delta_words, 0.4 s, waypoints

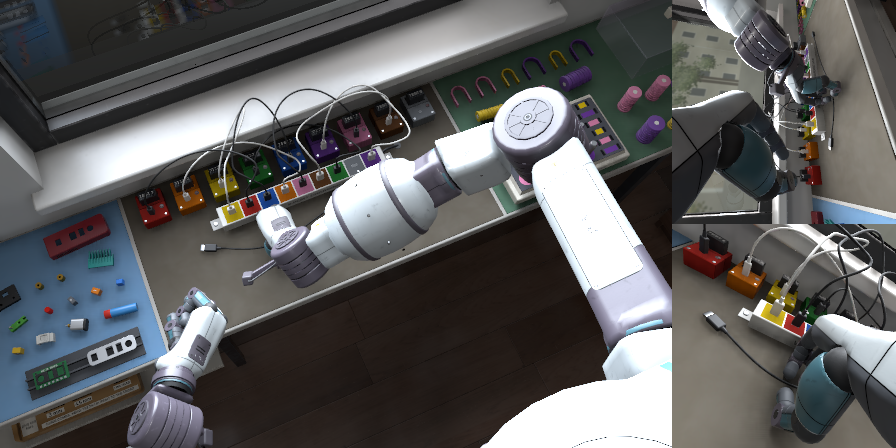R -134 1301 462, -6 100 -3, -30 1 95, 5, tips 24 40 133, 27 76 135, 9 54 93. L -273 1118 278, -50 66 56, -64 16 -76, 8, tips 21 -38 154, 23 -78 155, 9 -54 92. Base. Camera 1299, 0 93 37, 100 0 0

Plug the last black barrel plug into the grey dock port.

R right 2 near 2 tipaway 0 close 5t500506500i501494501m500500500 L up 1 near 1 close 1t501500500i500499500m500500499 B500500500
